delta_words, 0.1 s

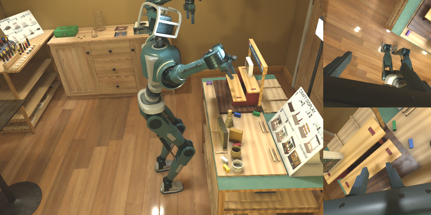R 371 947 1575, 47 88 -1, -44 23 -87, 40. L 147 741 2058, 0 100 0, 21 0 -98, 110. Base. Camera 2014, -5 59 80, 100 9 0

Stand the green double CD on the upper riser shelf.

R left 19 up 5 near 46 tipaway 3 cw 6 tipleft 3 L right 0 tipaway 0 B500500500
